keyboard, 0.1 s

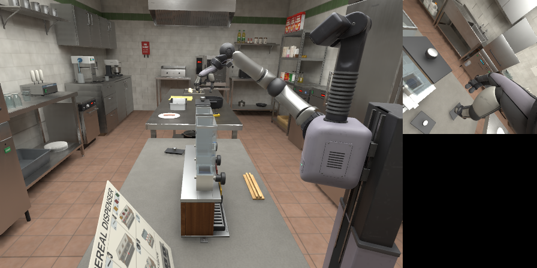R 20 151 1059, -1 100 1, -100 -1 -8, 40, tips 13 13 104, 20 66 105, 5 66 106, -8 34 55. Base. Camera 563, 1 33 94, 100 -2 0

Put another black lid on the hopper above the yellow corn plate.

> f24 w6
